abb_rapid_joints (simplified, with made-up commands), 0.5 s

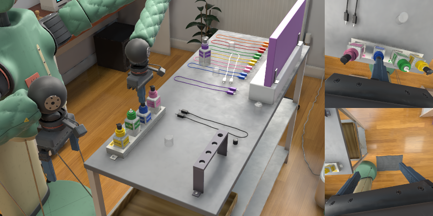R joints 109 82 -85 127 107 -107 48, 524 -444 285, 0 0 -100, 0 -100 0, 110. L joints 117 40 -113 134 102 -73 77, 525 87 133, 0 0 -100, -19 -98 0, 0. Torso joints 569. Base. Camera 1051 -1091 998, -29 76 -58, 95 32 -4
T_ROB_R: MoveAbsJ [109.4,81.6,-85.2,127.4,107.2,-107.1,48.4], v10, fine, tool0;
T_ROB_R: g_MoveTo 110.0;
T_ROB_L: MoveAbsJ [116.9,40.4,-112.8,133.8,101.7,-73.0,77.0], v10, fine, tool0;
T_ROB_L: g_MoveTo 0.0;
Set_torso [569.0];
Set_base [0.0,0.0,0.0];

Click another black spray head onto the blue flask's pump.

T_ROB_R: MoveAbsJ [109.7,81.8,-85.0,127.6,107.4,-107.4,48.6], v10, fine, tool0;
T_ROB_L: MoveAbsJ [117.2,40.5,-112.2,134.0,102.4,-73.5,77.0], v20, fine, tool0;
T_ROB_L: g_MoveTo 26.3;
Set_base [0.1,0.0,0.0];
